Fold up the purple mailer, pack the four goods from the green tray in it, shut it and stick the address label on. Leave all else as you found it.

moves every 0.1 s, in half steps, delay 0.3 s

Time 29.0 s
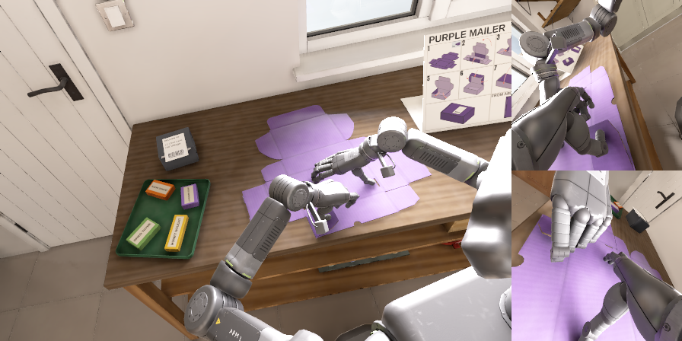C549 R540693394498600501401498512096t515463605i521630607m504632607r487631605l469625583e631666361 L532688366514599507410515459029t515484607i516423608m506456575r490460566l478461560e455665298

Rm500486507 Lt501500500
hold
L497496499
L488480498503498492500
Rm500485507 L476460495505498487500
L458446490506500484500
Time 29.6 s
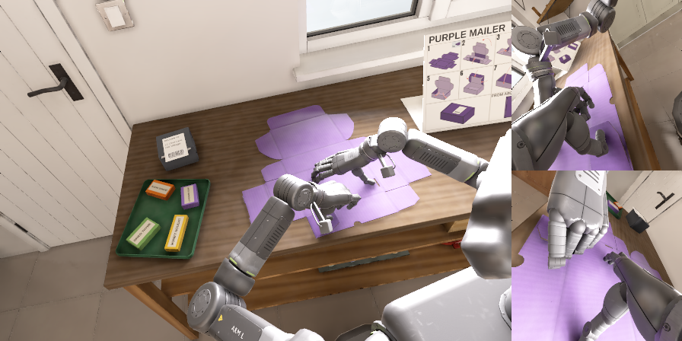C549 R539693394498600501401498512096t515463605i521630607m504632607r487631605l469625583e631666361 L532689366512599506410514459029t516484607i516423608m506456575r490460566l478461560e456666299

L446438486
L442436486497500503500
L445438493495500513500
Rm500485508 L445460528497496514500
Rm500484508 L440486567504494509500
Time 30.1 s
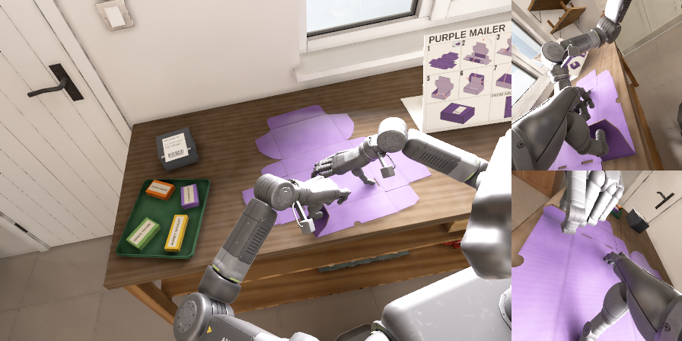C549 R539693394498600501401498512096t515463605i521630607m504631607r487631605l469625583e631666361 L524678364520598509412522459029t516484607i516423608m506456575r490460566l478461560e451663294

L437502590507492506500
L431504597509492505500
L432504599509492505500
L431504597511492506500
L433512597511492504500e520478541
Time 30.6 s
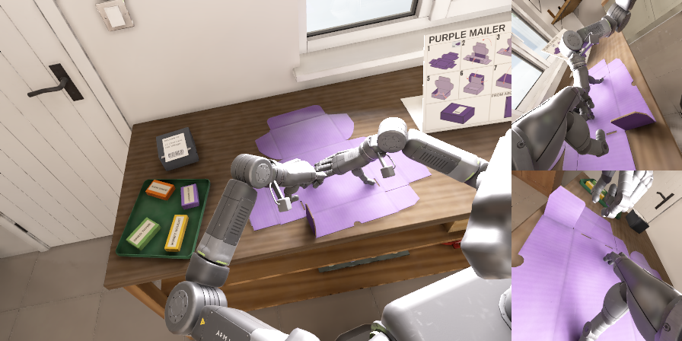C549 R539693394498600501401498512096t515463605i521630607m504631608r487631605l469625583e631666361 L509672376512599511412515455029t516484607i516423608m506456575r490460566l478461560e448655298

Rm500484507 L432522595509492505500
L436538589
Rm500483507 L442552582503498503500
L452554566
L464544548
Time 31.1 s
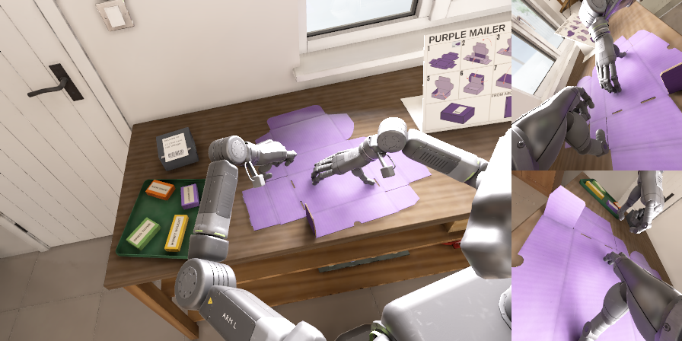C549 R539693394498600501401498512096t515463605i521630607m504631608r487631605l469625583e631666361 L491675400507598518414516451029t516484607i516423608m506456575r490460566l478461560e453651308

L481526526
hold
Rt500506505
Rm500483508
hold
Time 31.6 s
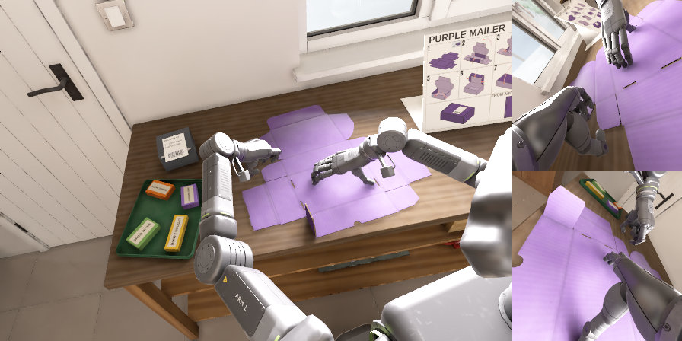C549 R539693395498600501401498512096t515463605i521630607m504631608r487631605l469625583e631666361 L482685412507598519414516451029t516484607i516423608m506456575r490460566l478461560e462648318

L503506501
L503518501
Rt500506505 L504528500502498499500
L506530499
L510522502
L514512503501500502500
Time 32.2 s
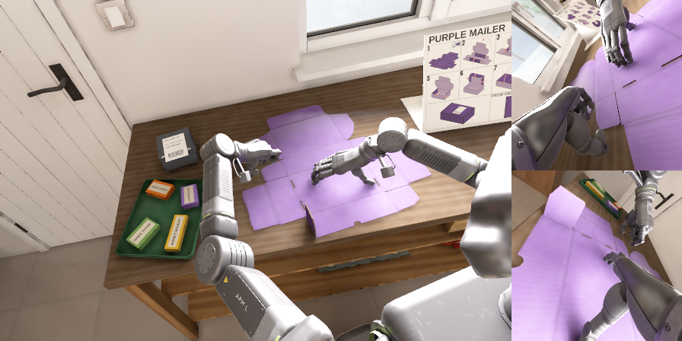C549 R539692394498600501401497512096t515463605i521630607m504631608r487631605l469625583e631666361 L482687412506598519414515451029t516484607i516423608m506456575r490460566l478461560e463648318

L517504504
L517498504
L512494503
L512490503
Rt500506505 L512482503t500498499
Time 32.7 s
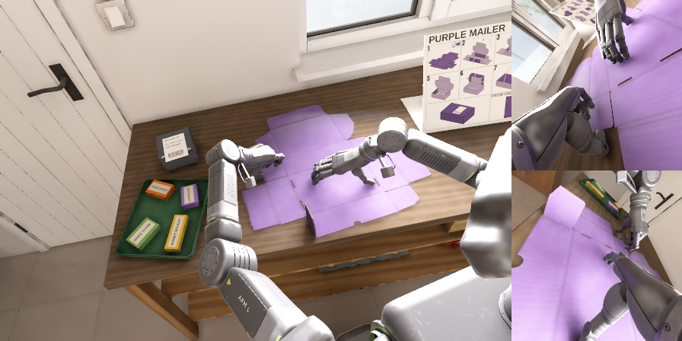C549 R539692394498600501401497512096t515463605i521630607m504631608r487631605l469625583e631666361 L484692413506598520415515450030t516484607i516423608m506456575r490460566l478461560e464651318

Rm500484507 L514470503
L517462504t501497498
L521456504
L527456506t502496498
Rm501486506 L534458507
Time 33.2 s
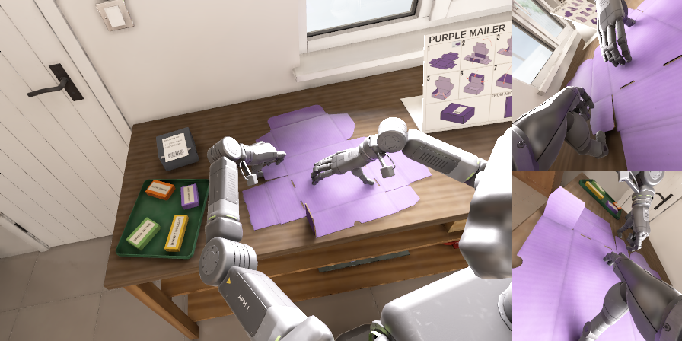C549 R539692395497600501401497512096t515463605i521630607m503629609r487631605l469625583e631666361 L485689413506598520415515450031t515486608i516423608m506456575r490460566l478461560e464650318

Rm501487506 L524466505
L502478499
Rm502488506 L475502493501500497500
L458528488505498491500t500501500
Rm501488506 L460550487505498487500
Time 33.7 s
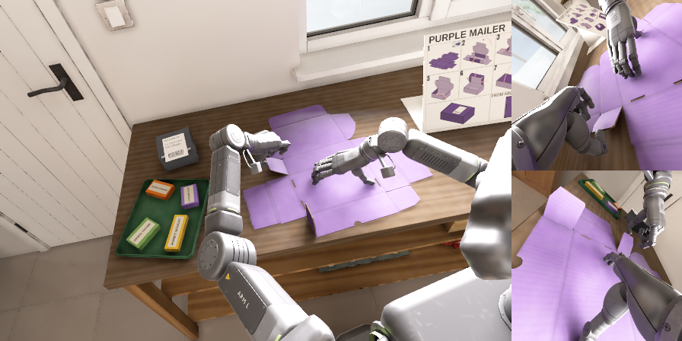C549 R539692394497600501401497513096t515463605i521630607m503628609r487631605l469625583e631666361 L490679415506598520415515450028t515482606i516423608m506456575r490460566l478461560e464647320

L475554491507500486500t499502501e494530481
Rm501489506 L498542501508500488500e503522492
L522522510505500491500
L537492515509500485500
Rm501490506 L538470512515500474500
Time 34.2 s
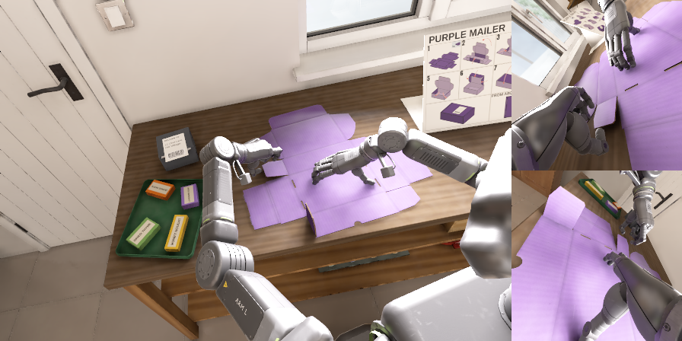C549 R539692395497600501401497513096t515463605i521630607m504629609r487631605l469625583e631666361 L483686413513596524416523451028t516482606i516423608m506456575r490460566l478461560e462651317

L537456510519500472500
L542452512512500482500
Rt499506505m502491506 L556456515
Rm502491505 L566464517500500500500
L571480519496500506500
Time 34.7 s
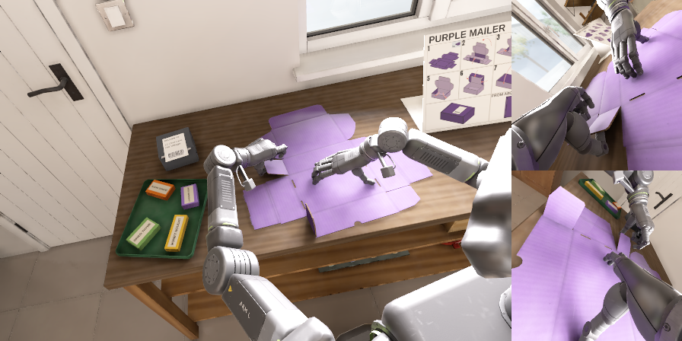C549 R539692395497600501401497513096t515463605i521630607m504629609r487631605l469625583e631666361 L490684416528590533421541454029t516483607i516423608m506456575r490460566l478461560e465656316

Rm501491505 L574500520493500514500
Rm501492505 L572520521488500523500
L567540519481500532500
L552548515481500532500
L537546510485500526500
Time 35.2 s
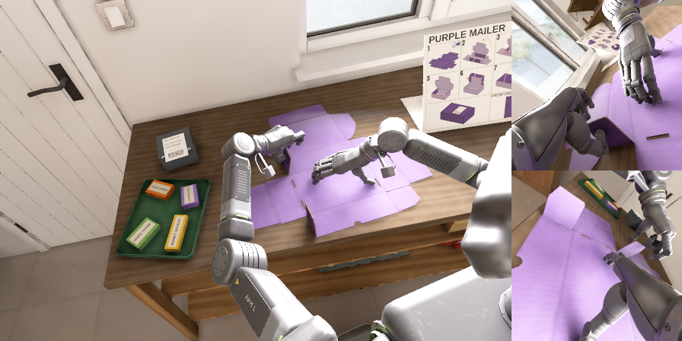C549 R539692395497600501401497513096t515463605i521630607m504629609r487631605l469625583e631666361 L506678420527591532421540454029t516484607i516423608m506456575r490460566l478461560e470654320

Rt499507505m501493505 L519534505490498517500t501500499
L507518501
Rm501493504 L500504500499500503500
hold
hold
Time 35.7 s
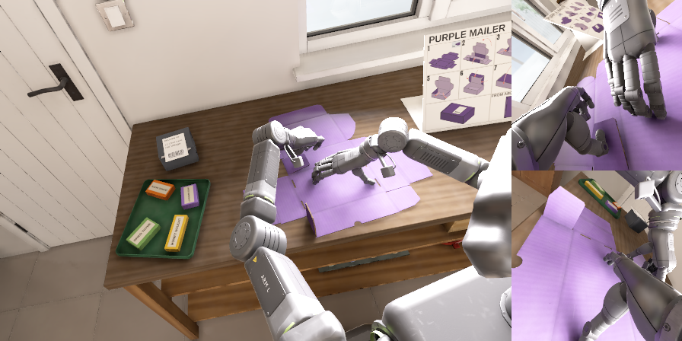C549 R540692395497600501401497513096t515463605i521630607m504629609r487631605l469625583e631666361 L517688423506598520415515450029t516483607i516423608m506456575r490460566l478461560e480649328

Rt499506504 L489480496505500491500t499501500e476500491
Rm501493504 L476460491509500485500
L456442484509500485500
R502520495t499505504 L445436483
R505494496m501494505 L441432484496500502500
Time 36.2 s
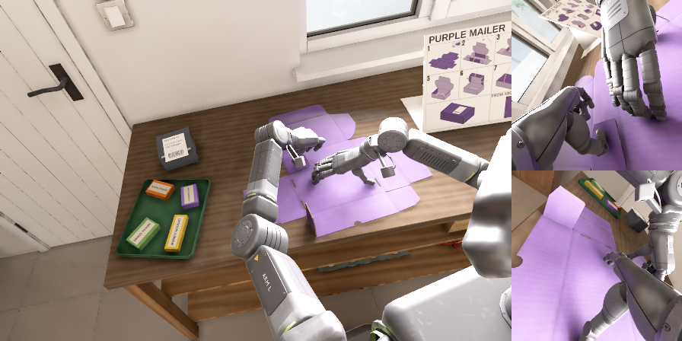C549 R540692395498600501401497513096t515464606i521630607m504630608r487631605l469625583e631666361 L517688423506598520415515450029t517483607i516423608m506456575r490460566l478461560e480649328

R509466501498496494500 L448436481490500511500
R533438521498494496500t500503503 L469450454480496515500
R561420541501492497500t501498499m500501499 L487468425471490515500
R585426555500492500500t501496497m499505496 L499482418470488511500
R592438561500492500500t501496497m499506496 L500488435475490507500
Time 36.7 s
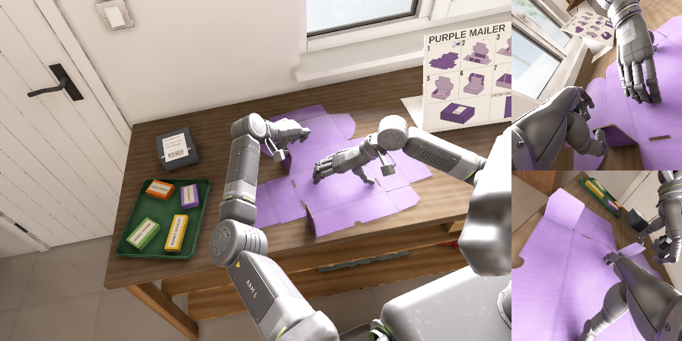C549 R540691395500600500401500512096t514468609i521630607m505626612r487631605l469625583e631665362 L505673420509597521415519450029t516484607i516423608m506456575r490460566l478461560e470644325

R581454557500494500500 L501496462484494503500
R564464547500494500500 L500498485492498501500
R536480524 L500500496
R515490509
hold
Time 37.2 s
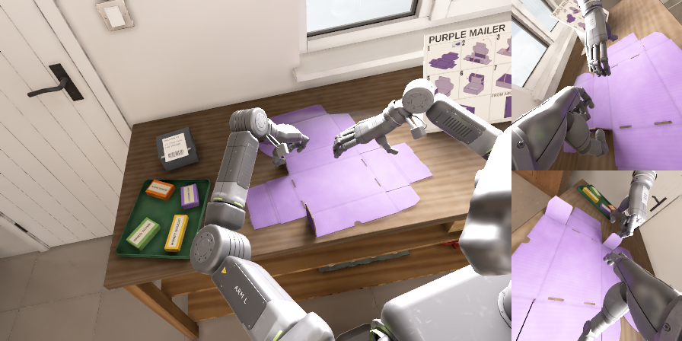C549 R558674408500600500400500506096t515464607i521630607m504630609r487631605l469625583e639655365 L503668404500600502418501442029t516484607i516423608m506456575r490460566l478461560e462642320

hold
hold
hold
hold
R498500496
hold
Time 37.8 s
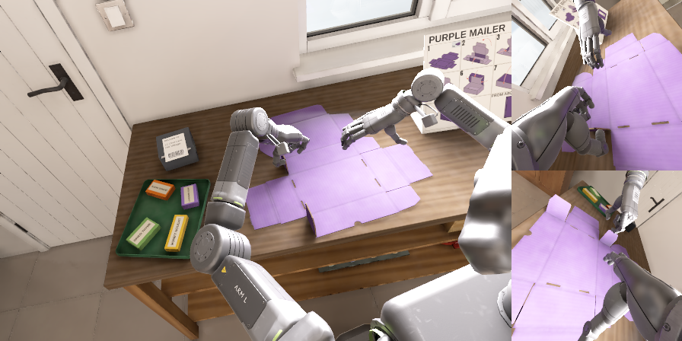C549 R563672411500600500400500505096t515464606i521630607m504630609r487631605l469625583e641653366 L503669404500600500418500442029t516484607i516423608m506456575r490460566l478461560e462642320

R498500496
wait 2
Ri500499501m500499500
Rt500504505i498494506m500481506r500491505l500499502
Rt502511510i496485512m500442501r500456510l502479517
Rt499518514i495482513m501422478r501419488l505442520
Rt501519512i496482511m502436462r502423465l509419491
Rt499514507i498488506m502468467r504454456l507436461
Ri499493503m501491484l506469460
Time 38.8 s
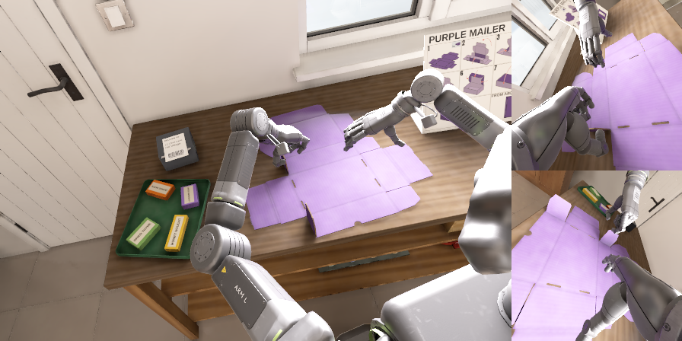C549 R563672411500600500400500505096t516470613i518621615m504592614r487604614l470614594e641653366 L503669404500600500418500442029t516484607i516423608m506456575r490460566l478461560e462642320

Rm501498494l501495477
Rm500499496r500499494l501500493
hold
Rr500500498 Lt501504504i499493503m500499504r500500501
Rr500500499l500500499 Lt502517511i500476506m499490521r499500512l501501504
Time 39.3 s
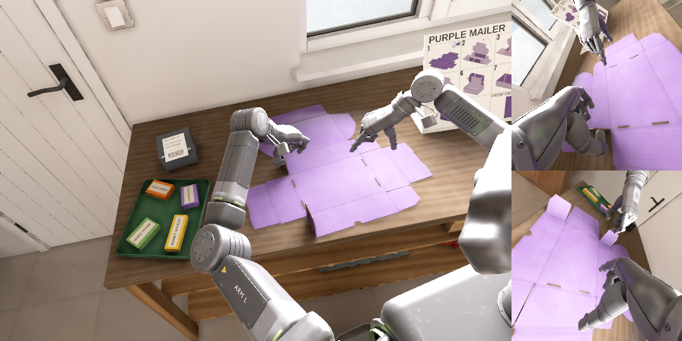C549 R563672411500600500400500505073t515488623i515606624m506544576r490540570l478539562e641653366 L503669404500600500418500442029t516484607i516423608m506456575r490460566l478461560e462642320

Lt501533511i503459503m498456539r497477541l499494529
Rr500500499 Lt499544500i504459497m498423531r496434546l494460545
Lt496537489i505474494m499423511r497413525l488423526
Li503486494r500436503l491423499
Lt499508492m500481493r502471492l494451480
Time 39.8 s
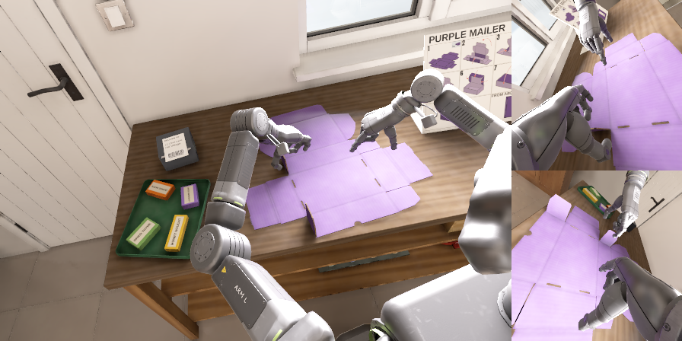C549 R563672411500600500400500505072t515488623i515606624m506543574r490540567l478539560e641653366 L503669404500600500418500442078t517506619i517391614m505435607r489454593l480461577e462642320

Lr501488493l502484487
Ll501494493
R499498498t500508502i500492502 L503498497l502497496
R500500504t500514502i500486502 L519498488
R502504510503500501500t500516500i500483497 L542498477500498500500r500499500
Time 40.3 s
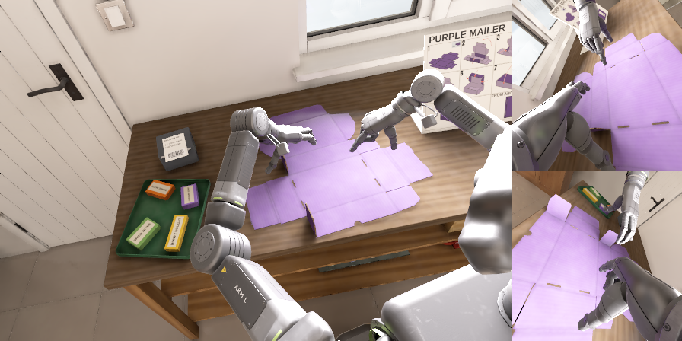C549 R563672411500600500400500505072t515488623i515606624m506543574r490540566l478539560e641653366 L503669404500600500418500442096t515536607i521370607m504370608r488373607l469378587e462642320

R505508517503500503500t500513496i500487494 L571498463l500500501e499512494
R510510522504498505500t500510490i500489487 L591500454500496500500e503514497
R510512528505498507500t501511484i501491486 L598508449l500499500
R510516533507498506500t500508487i500497492 L594524451499496498500
R510518537507498506500i500497494 L564556466
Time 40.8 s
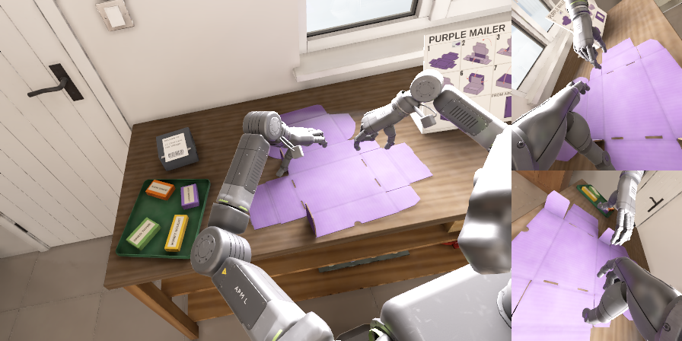C549 R563674414499600501400499504044t515506622i515586621m506543574r490540566l478539560e641653366 L513669399500600500419500441096t515536607i521370607m504369608r487369604l469375584e462643320

R510518539508498508500t499502499i500499500 L530588485
R511520541508498508500t500506500i501493498m500500498r500501498l501501498 L505594496
R511520541508498508500t500501500i500499500m500500501r500500499l501500500 L499580498
R510518539508498508500t501505498i501496498m500500499r500500498l500500499 L499558498
R511518535508498508500t501498498i500503499m500500501r500500501l500500501 L498544496
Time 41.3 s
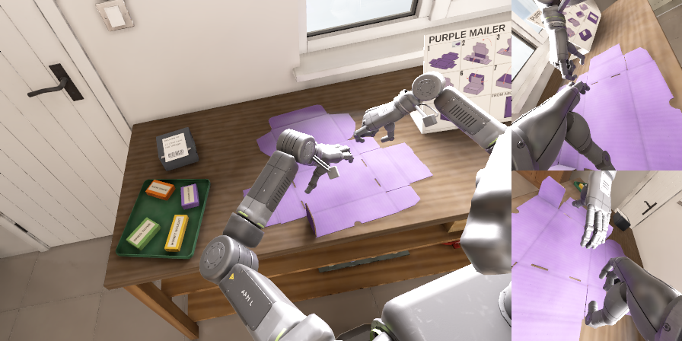C549 R566678423493600506400493502030t515515608i516578609m506543574r490540566l478539560e640655365 L529682391500600500420500439096t515536607i521370607m504369608r487369604l470376585e464651318

R509516531507500506500t500498499l500500501 L499530498
R509514527506500504500 L497522499
R506510524506500504500 L497522497m500501501
R504508520
R501504513 Lm499502502
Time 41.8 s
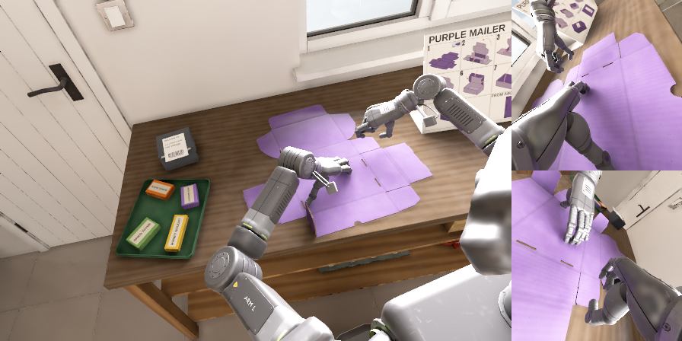C549 R568683432487598512401487500028t516517607i516577607m506543574r490540566l479539559e637656366 L529693391501600501420501439096t515537606i521370607m504369607r487369604l470376585e465658315

Lm499502503
Lm499503503
Li500500501m499503504
hold
Lm499504504
Lt499499502
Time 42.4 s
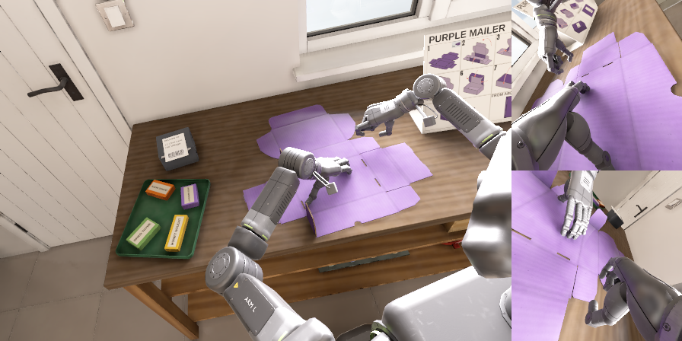C549 R569685436485598513401485500029t516516607i516578607m506543574r490540566l479539560e635655366 L529693392501600501420502439096t516537605i521370607m504368607r487369604l470376585e466658315

R500496500 Lt499498502
Lm499504504
R500496500
Lm499505504
hold
Lt498498503
R500504500 Lm498505504
R500516500501500502500
R499528498 Lt498497502m498506504
R499532498 Lm499506504
R497526497
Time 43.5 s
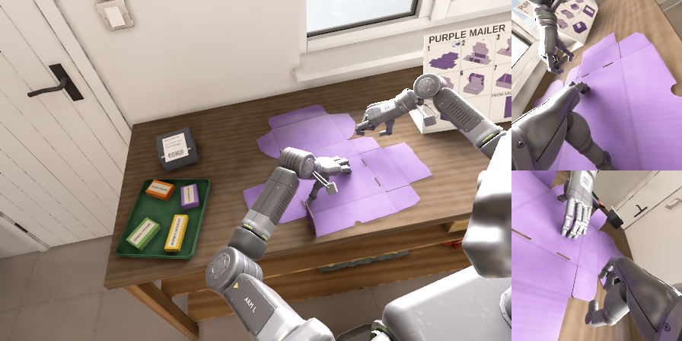C549 R569685436485598514401485500029t516516607i516578607m506543574r490540566l479539560e635655366 L529693392501600501420502439096t515537606i521370607m504368608r487369604l470376585e466658315

R489514496
R485502496 Lt498497503m499507504
R482498495 L496520495
R485496496e502496499 Lm499507505
R489490496501500502500
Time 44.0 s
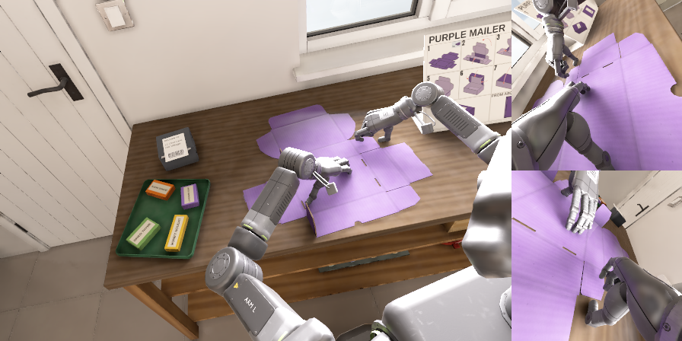C549 R569691436485598514401484500029t516516607i516578607m506543574r490540566l479539560e635658365 L529693392501600502420502439096t515537605i521370607m504369608r487369604l470376585e466659315

R490482498 Lt499496504
R489472496t501502499
R485464496500500500500
R480458493t502503498
R473456492t502504498
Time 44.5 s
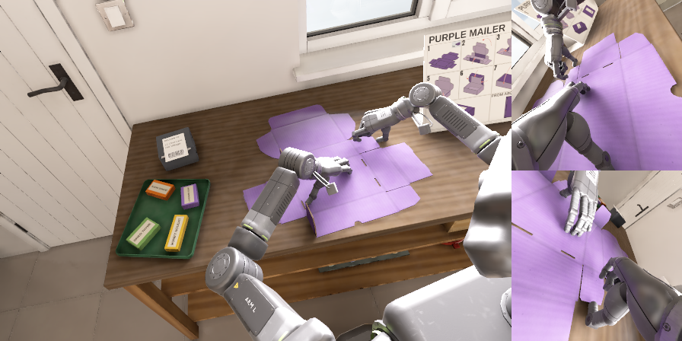C549 R567690435484598514401484500031t515514608i516578607m506543574r490540566l479539560e635657365 L529693392502600502420502439096t515537605i521370607m504369608r487369604l470376585e466659315

R467458490 Lm500507504
R475466491t502504498
R497478497
R521500504499500503500 Lm501508504
R541526509499502509500t501499500
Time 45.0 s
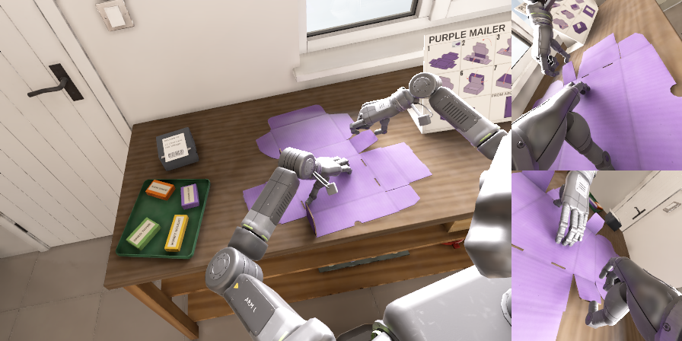C549 R564680434484598515401484500030t515516607i516578607m506543574r490540566l479539560e634654367 L529693392501600502420502439096t515537606i521370607m503369608r487369604l470376585e465659315

R541548509499502513500t500498501 Lm501508505
R527554506500500515500t499497501 Lt498495504
R503544501502500514500 Lm501508505
R477524497500500511500
R463496496500500515500 Lm501509505
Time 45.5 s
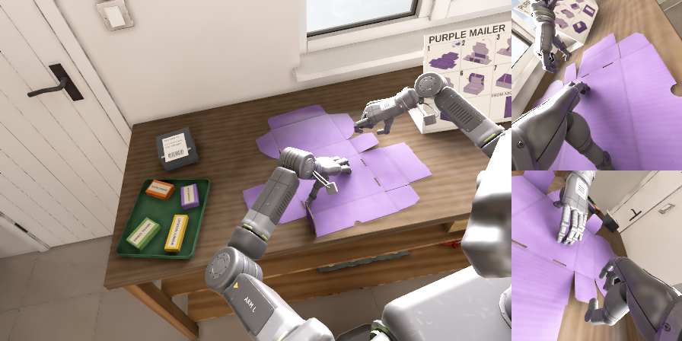C549 R568683435480597514402479501027t517518606i516578607m506543574r490540566l479539560e637656366 L529693392501600501421502439096t515537606i521370607m504369607r487369604l470376585e466658315

R463470494501500528500
R463456490502500534500
R455450487501500523500
R445454484
R434462483500500500500
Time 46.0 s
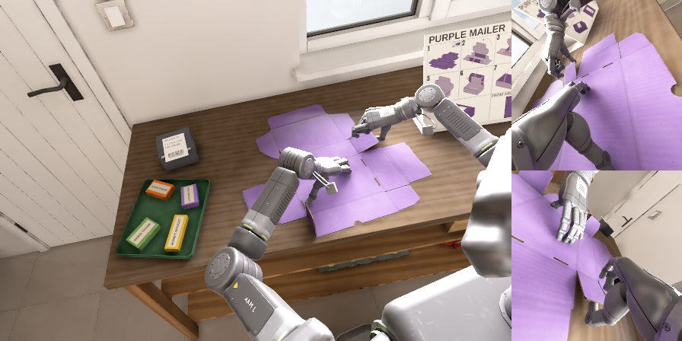C549 R563687435465593514406465500029t516516607i516578607m506543574r490540566l479539560e635661363 L529693392501600502421502439096t515537605i521370607m504369608r487369604l470376585e466658315

R429478481499500494500e473488514
R427498482500500485500 Lm501509506
R427516482500500476500
R431536482500500465500
R444548485499500463500
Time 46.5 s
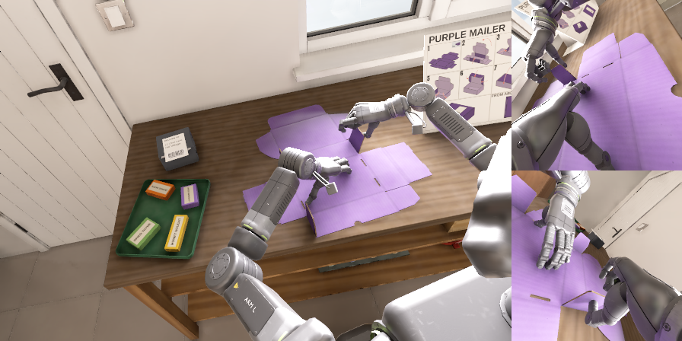C549 R550677432457589514410457500030t516516607i516578607m506543574r490540566l479539560e630662364 L529693392501600502421502439096t515537605i521370607m504369608r487369604l470376585e466658315

R461548491500500470500
R478536494499500478500 Lm500510505
R490518498
hold
hold
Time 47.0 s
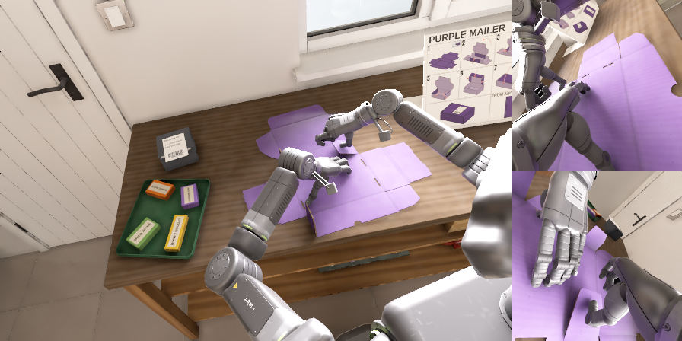C549 R536686428481597514402481500030t516516607i516578607m506543574r490540566l479539560e619657368 L529693392502600502421502439096t515537605i521370607m504369608r487369604l470376585e466658315

Lt498495504
Lm501510505
hold
R502500499
R502502499
hold
Lt498495505
hold
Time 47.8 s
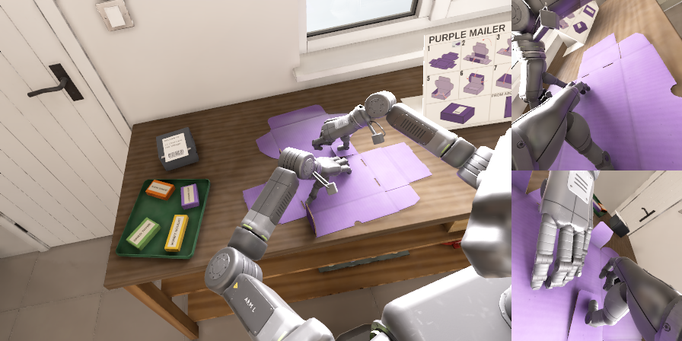C549 R535688428486598514401486500029t516516607i516578607m506543574r490540566l479539560e617657368 L529693392502600502421502439096t515537605i521370607m504369608r487369604l470376585e466658315

Lm501511506
Rt500502500i500498500
R506494499502498499500t501505500i501495500
R516488502504496500500
R521478504506494499500t501505500i500495500
R527474506509492501500i500495500 Lt498494504
R528470510513492499500i500495500
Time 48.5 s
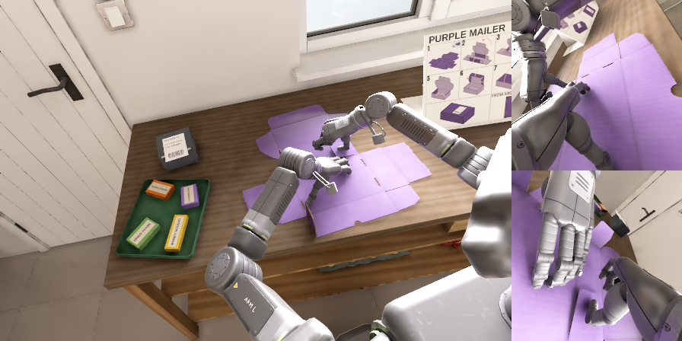C549 R535689428486598514401486500027t516518607i516576607m506543574r490540566l479539560e617657368 L529693392501600502421502439096t515537606i521370607m504369608r487369604l470376585e466658315

R533472512515494496500i501495500
R536474513518496492500t500502500i500495500
R539480516520496491500t500503500i500495500
R541486515522490490500t500504500i500495501
R541492515524484490500t501504500i501495500
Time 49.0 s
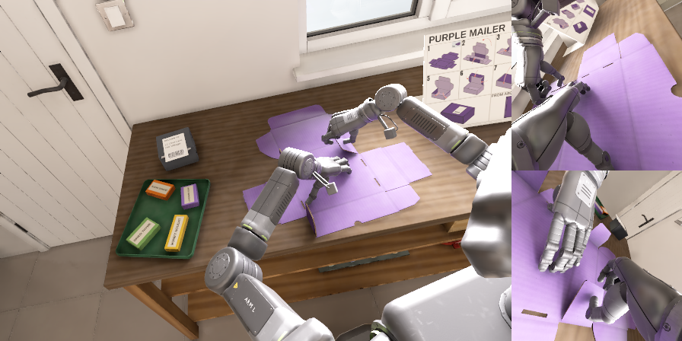C549 R542683430486597522401487493018t517523607i517568607m506543574r490540566l479539560e622655369 L529693392502600502421502439096t515537605i521370607m504369608r487369604l470376585e466658315

R536496513519484489500t501504500i501495500 Lm502512506
R530500509516486491500t501504500i501494500
R520502507508490494500t500503500i500495500
Rt500504500i500495500
R503504501t500504500i501495500
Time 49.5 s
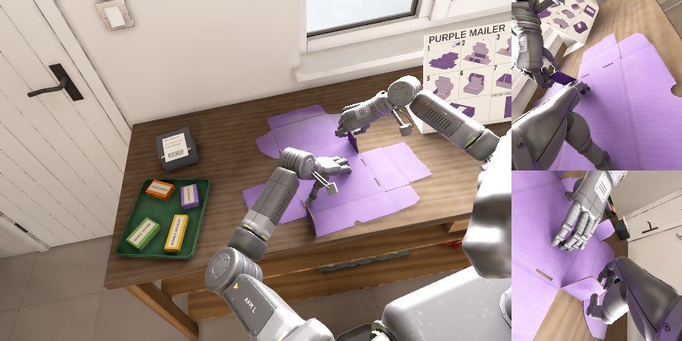C549 R551679434490592538402497482009t517528607i518561608m506543573r490540566l479539560e629654369 L529693392502600502421502439096t514537605i521370607m504369608r487369604l470376585e466658315

R503504501t500504500i501495500
Rt500504499i500500499 Lt499494505
Rt500504499
R500502500t500501500
Rt500503498i501494498r500500499l500500499
